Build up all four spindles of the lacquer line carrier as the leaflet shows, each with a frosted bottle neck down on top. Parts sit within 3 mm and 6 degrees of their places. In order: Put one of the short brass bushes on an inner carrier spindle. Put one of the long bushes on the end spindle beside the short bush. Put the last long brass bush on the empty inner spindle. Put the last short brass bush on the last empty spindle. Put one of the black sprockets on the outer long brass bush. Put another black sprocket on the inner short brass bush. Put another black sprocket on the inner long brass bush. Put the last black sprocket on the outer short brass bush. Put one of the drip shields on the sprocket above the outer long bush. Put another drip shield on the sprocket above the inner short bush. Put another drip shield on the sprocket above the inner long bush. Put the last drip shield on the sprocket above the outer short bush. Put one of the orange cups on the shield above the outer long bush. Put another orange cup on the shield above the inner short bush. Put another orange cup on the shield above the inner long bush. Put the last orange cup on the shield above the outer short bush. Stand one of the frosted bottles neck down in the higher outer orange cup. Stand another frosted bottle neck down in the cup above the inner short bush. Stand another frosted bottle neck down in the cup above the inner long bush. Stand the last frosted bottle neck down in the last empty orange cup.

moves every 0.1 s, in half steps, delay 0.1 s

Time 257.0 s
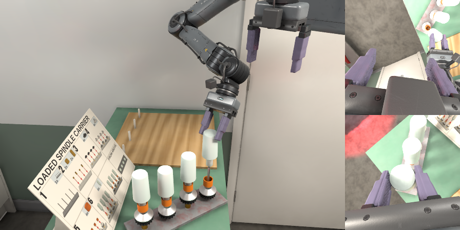C528 R525619432462579452421500561044e508558539 L554553403500600500427500569093e620440393

R500512500
R500512500
R500500500
hold
hold
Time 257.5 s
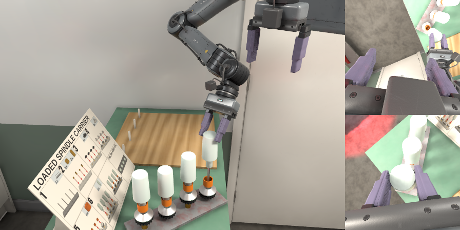C528 R525620432462579452421500561044e508558539 L554553403500600500427500569093e620440393

hold
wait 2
R503492499497500503500
R503488499493500506500
R498490499
R497496501
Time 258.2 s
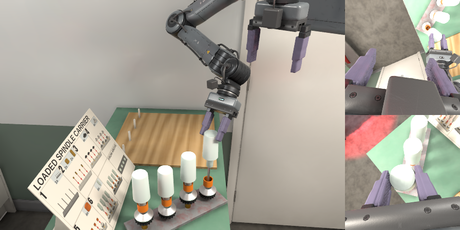C528 R526618432461577449421500561044e505555536 L554553403500600500427500569093e620440393

hold
hold
R500500500
R500504500
R500508500
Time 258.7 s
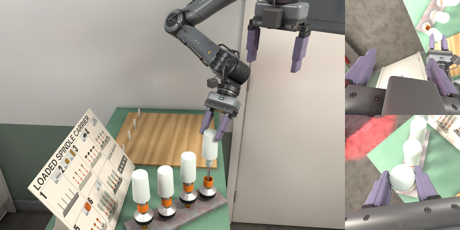C528 R525619432461577449421500561044e505555536 L554553403500600500427500569093e620440393

R500510500
R500510500
R500512500
R500512500
R500510500
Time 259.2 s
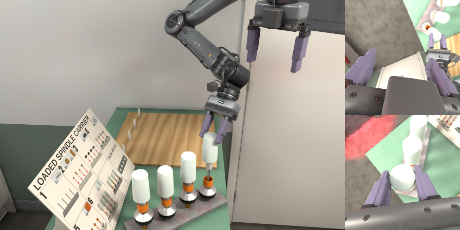C528 R525622432461577449421500561044e505556535 L554553403500600500427500569093e620440393

R500510500
R500510500
R500510500
R500512500
R500512500
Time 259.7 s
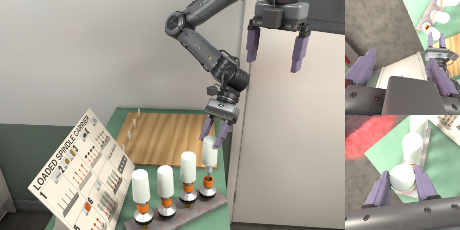C528 R525625432461577449421500561044e505557534 L554553403500600500427500569093e620440393

R500510500
R500510500
R500510500
R500510500
R500510500
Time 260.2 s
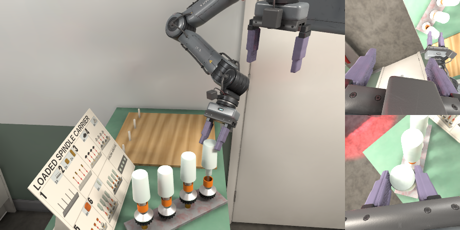C528 R525628432461577449421500561044e506558534 L554553403500600500427500569093e620440393

R500512500
R500512500
R500510500
R500510500
R500510500
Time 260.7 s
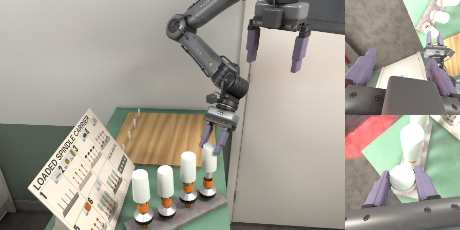C528 R525631432461577449421500561044e507559533 L554553403500600500427500569093e620440393

R500510500
R500512500
R500512500
R500510500
R500510500
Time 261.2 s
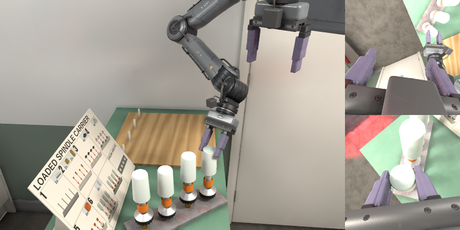C528 R525635432461577449421500561044e507560532 L554553403500600500427500569093e620440393

R500510500
R500508500
R500504500
hold
hold
